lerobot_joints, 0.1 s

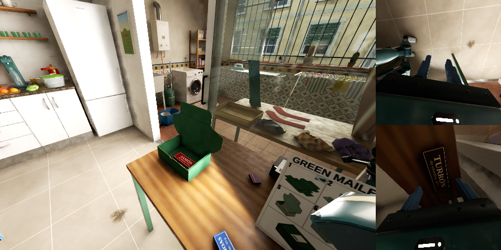R joints 75 102 -107 58 100 -68 -58, 140 -776 86, -16 -10 -98, 25 -97 5, 84. L joints 73 72 -76 106 -95 90 -54, 420 365 161, -1 -1 -100, 100 4 -1, 36. Torso joints 409. Base. Camera 113 -34 583, 81 -32 -50, -37 -93 0
{"right_j1.pos": 74.7, "right_j2.pos": 101.6, "right_j3.pos": -106.9, "right_j4.pos": 57.9, "right_j5.pos": 99.6, "right_j6.pos": -67.6, "right_j7.pos": -58.4, "right_grip.pos": 76, "left_j1.pos": 73.1, "left_j2.pos": 71.7, "left_j3.pos": -76.3, "left_j4.pos": 106.3, "left_j5.pos": -95.0, "left_j6.pos": 89.6, "left_j7.pos": -53.9, "left_grip.pos": 33, "t1.pos": 409.2, "forward.pos": 0.0, "left.pos": 0.0, "turn_left.pos": 0.0}

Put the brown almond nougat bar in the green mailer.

{"right_j1.pos": 74.6, "right_j2.pos": 99.9, "right_j3.pos": -109.2, "right_j4.pos": 55.4, "right_j5.pos": 101.8, "right_j6.pos": -66.2, "right_j7.pos": -59.6, "right_grip.pos": 76, "left_j1.pos": 73.1, "left_j2.pos": 71.6, "left_j3.pos": -76.3, "left_j4.pos": 106.2, "left_j5.pos": -95.0, "left_j6.pos": 89.6, "left_j7.pos": -53.8, "left_grip.pos": 33, "t1.pos": 409.1, "forward.pos": 0.2, "left.pos": 0.1, "turn_left.pos": 0.0}
